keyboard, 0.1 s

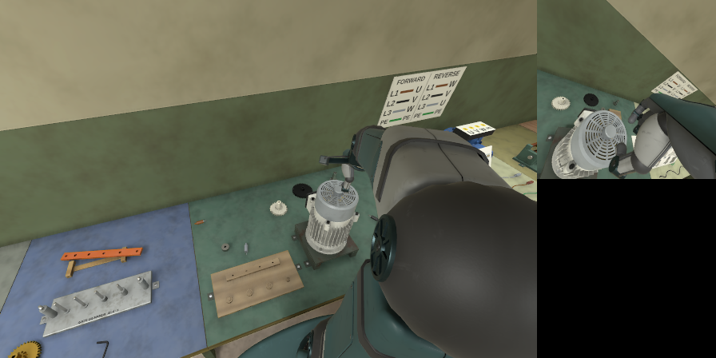R 217 477 502, 0 100 0, 26 0 97, 26, tips 16 19 107, 16 76 108, 6 44 74. Base. Head -20 43. Camera 1629, 0 68 73, 100 0 0

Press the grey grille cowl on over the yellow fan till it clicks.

> a2 r5 s6
